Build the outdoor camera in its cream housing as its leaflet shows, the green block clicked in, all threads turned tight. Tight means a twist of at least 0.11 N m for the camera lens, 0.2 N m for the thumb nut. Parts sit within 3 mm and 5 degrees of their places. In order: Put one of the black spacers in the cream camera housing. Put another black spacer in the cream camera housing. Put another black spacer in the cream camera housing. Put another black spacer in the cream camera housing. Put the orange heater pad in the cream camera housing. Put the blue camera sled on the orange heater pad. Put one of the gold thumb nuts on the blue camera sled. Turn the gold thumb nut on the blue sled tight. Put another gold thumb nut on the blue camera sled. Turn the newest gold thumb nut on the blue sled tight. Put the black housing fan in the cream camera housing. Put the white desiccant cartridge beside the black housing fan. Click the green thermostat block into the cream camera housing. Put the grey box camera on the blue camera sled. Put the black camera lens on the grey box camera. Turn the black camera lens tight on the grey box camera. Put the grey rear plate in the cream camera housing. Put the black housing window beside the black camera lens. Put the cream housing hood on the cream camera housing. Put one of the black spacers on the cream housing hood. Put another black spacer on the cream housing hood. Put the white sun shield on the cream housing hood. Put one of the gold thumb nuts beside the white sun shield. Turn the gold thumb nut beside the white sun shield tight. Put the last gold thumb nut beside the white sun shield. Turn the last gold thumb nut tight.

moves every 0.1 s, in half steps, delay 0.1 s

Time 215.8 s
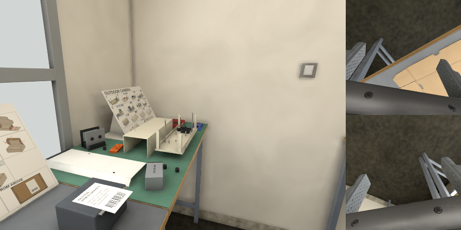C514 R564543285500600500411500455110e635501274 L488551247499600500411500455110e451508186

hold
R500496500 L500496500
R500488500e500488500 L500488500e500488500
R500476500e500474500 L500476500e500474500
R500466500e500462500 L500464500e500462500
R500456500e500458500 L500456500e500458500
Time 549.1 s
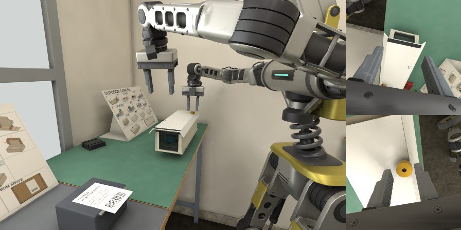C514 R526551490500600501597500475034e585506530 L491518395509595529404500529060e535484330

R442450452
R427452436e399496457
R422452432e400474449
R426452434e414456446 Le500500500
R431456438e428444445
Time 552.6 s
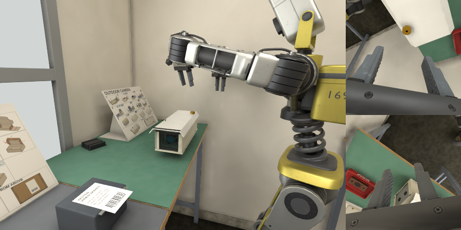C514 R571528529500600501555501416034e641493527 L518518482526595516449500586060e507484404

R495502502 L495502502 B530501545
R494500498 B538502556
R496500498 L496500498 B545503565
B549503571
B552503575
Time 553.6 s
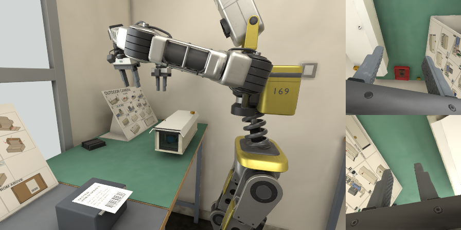C514 R482529518500600501585500448034e546493546 L455518453517595525417500556060e479484377

R504500502 B527501540
B518500526
R504498502 L504500502 B508500512
R505498504 L503500503
R506498502 L503498503
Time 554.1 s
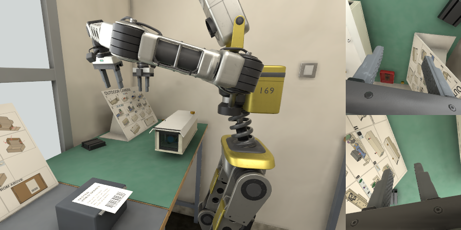C514 R458529507500600501591500459034e518493543 L440518439514595527410500544060e473484367

hold
hold
hold
hold
R502506510500490500500
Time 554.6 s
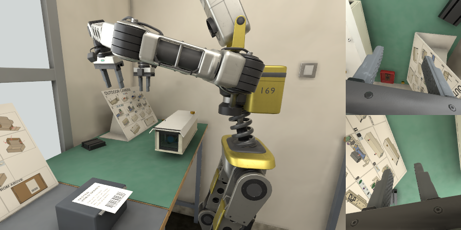C514 R459529508500600501591500459034e519493543 L440518440514595527410500544060e474484368

R507512520500478500500
R511522535500460500500
R515530548500444500500
R516536559500434500500
R518538564500428500500
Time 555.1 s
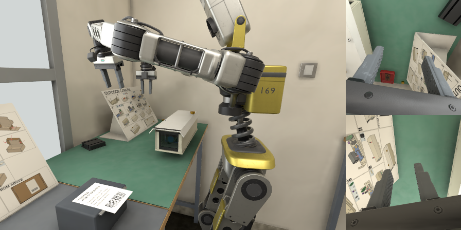C514 R462534516500600500600500491034e523496547 L440518440514595527410500544060e474484368

R520540565500424500500
R520540565500424500508
R518540564500424500500
R518540564500424500500
R520540565500424500500
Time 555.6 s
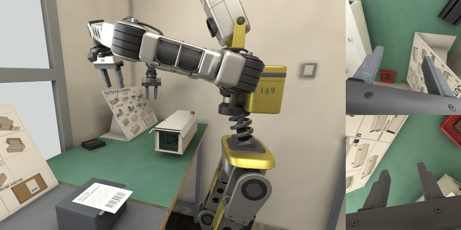C514 R467544533500600500583500556042e535501552 L440518440514595527410500544060e474484368

R520540565502426501500
R518540564502426501500
R520540565500424500500
R520540565500424500500
R520540565500424500500
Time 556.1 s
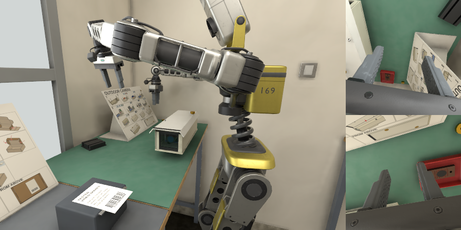C514 R472555551500600500528501596042e543504555 L440518440514595527410500544060e474484368

R518540564500424500500
R517538566500424500500e514500504
R518540564502424501500
R520538565502424501500
R520540565500424500500
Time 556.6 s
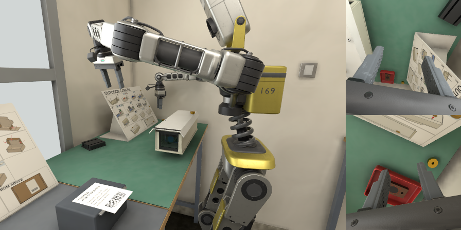C514 R476565566500600500467500595042e548505556 L440518440514595527410500544060e474484368

R518540564500426500500
R517538557502430501500
R515534548502440501500
R509532530500464500500
R503530512
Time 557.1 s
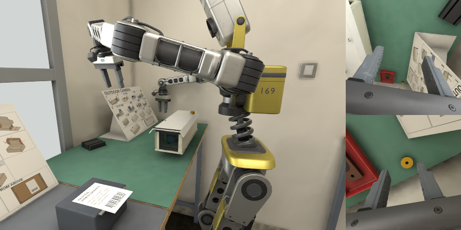C514 R482576583500600500416500554042e548508556 L440518440514595527410500544060e474484368

R499520502
hold
hold
hold
R501512503
R501530507
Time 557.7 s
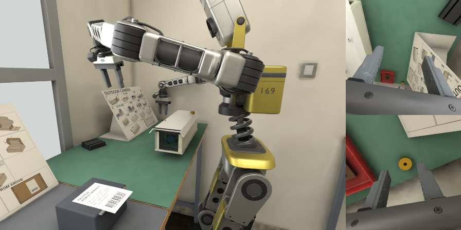C514 R482579584500600500415500552042e546509556 L440518440514595527410500544060e474484368

R503546508
R503552508502500501500
R502546505
R501534503
R500518500
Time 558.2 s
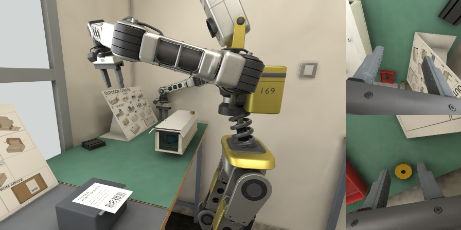C514 R482591586500600500415500552042e544513555 L440518440514595527410500544060e474484368

hold
hold
R500500500500500500475
hold
hold
hold
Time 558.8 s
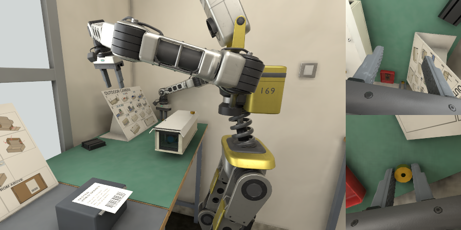C514 R482592586500600500415499552024e543514554 L440518440514595527410500544060e474484368

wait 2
R501484498500498500500
R501466494500494500500
R501448472500476500500
R503436447500456500500
R504428430500444500500
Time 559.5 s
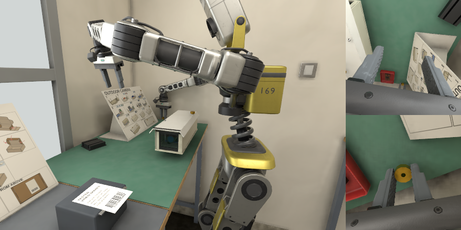C514 R482586583500600500411499546024e546511556 L440518440514595527410500544060e474484368

R504422424498438499500
R504422419498434499500
R504420419498432499500
R504422419498434499500
R504422419499434497500
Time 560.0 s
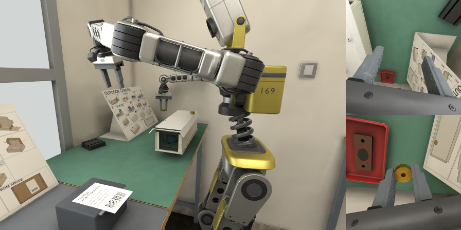C514 R484566563499600500400499490024e556505557 L440518440514595527410500544060e474484368

R505430413499432497500
R506442405498430499500e488488502
R505458398500430500500e482490501
R505472391500430500500e472494499
R506486389498432499500e464498498
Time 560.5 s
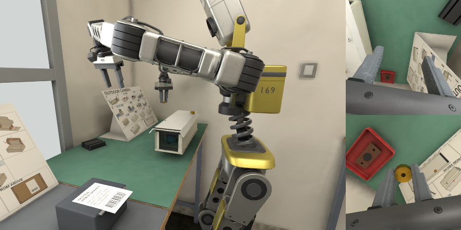C514 R485550542500600500421500439024e555502557 L440518440514595527410500544060e474483368

R507496388498434499500e457498495
R507500388498434499500e447500492
R507500388498434499500e437500489
R506500389500434500500e430500481
R506500389500434500500e421500475
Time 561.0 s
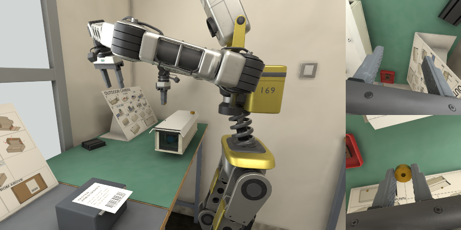C514 R487547509500600500478500402024e542502555 L440518440514595527410500544060e474484368

R507500388498436499500e415500466
R507500388498436499500e410498455
R507500388500434500500e409496444
R507500388500434500500e407496432
R506500389500434500500
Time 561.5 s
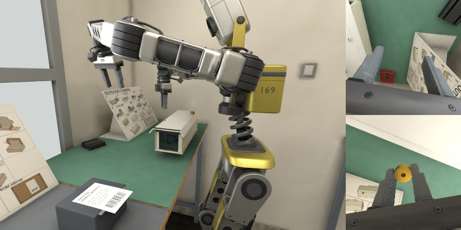C514 R489548483500600500532500405024e519501544 L440518440514595527410500544060e474483368

R505498391498436499500
R505498396497440501500
R507502407497448501500
R504512441500466500500
R500520474500484500500
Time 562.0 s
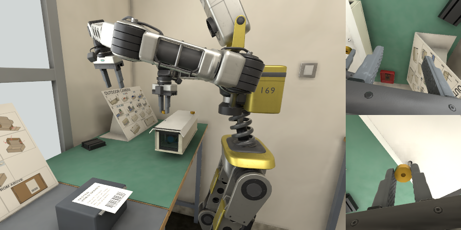C514 R490548452500600500582500442024e499501523 L440518440514595527410500544060e474484368

R501516494
R500506500
hold
hold
R501502507
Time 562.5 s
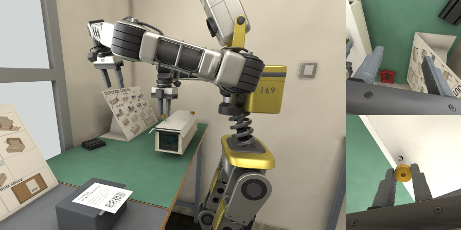C514 R490550448500600500586500448024e497503520 L440518440514595527410500544060e474484368

R503504512
R506504516
R505504513
R503510508
R501516503
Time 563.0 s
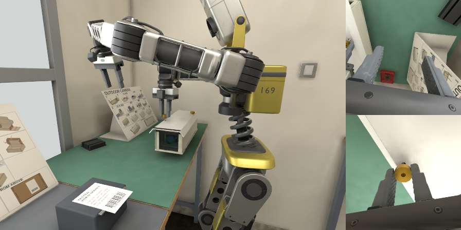C514 R491551451500600500585500448024e499504523 L440518440514595527410500544060e474484368

R500518500
R500514500
R500508500
R500506500500502500504
hold
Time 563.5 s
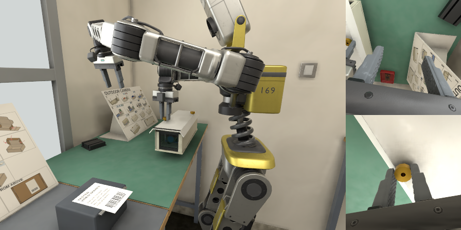C514 R491554451500600500585500448023e499505523 L440518440514595527410500544060e474484368

R500506500500500500500
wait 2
R500506500500550500500
R500506500500598500500e500498500
R500506500500620500500
R500504500500622500500
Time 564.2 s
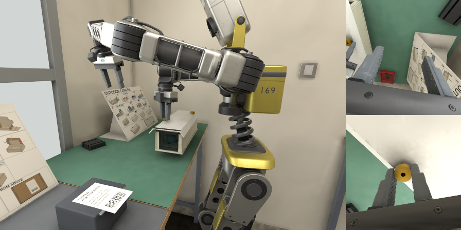C514 R491554451500600500563500422023e499505523 L440518440514595527410500544060e474484368

R500504500500624500500
R500504500500624500500
R500504500500622500500
R501504498500622500500
R501504498500624500500e499498497
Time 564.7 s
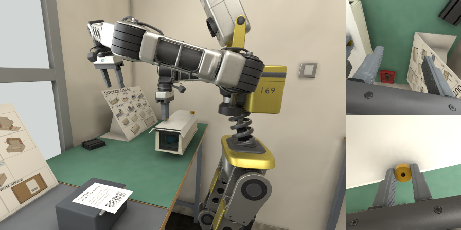C514 R491554452500600500459500409023e499506523 L440518440514595527410500544060e474484368

R501504498498624499500
R501504498498622499500
R501504498500622500500
R499504497500624500500
R499504497498624499500e501498503
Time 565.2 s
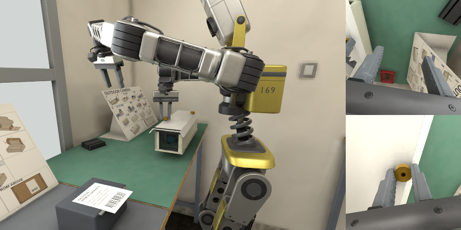C514 R492555452500600500400500496023e499506523 L440518440514595527410500544060e474483368

R499504497500624500500
R499504497500622500500
R499504497500622500500
R498504499500624500500
R498504499500624500500
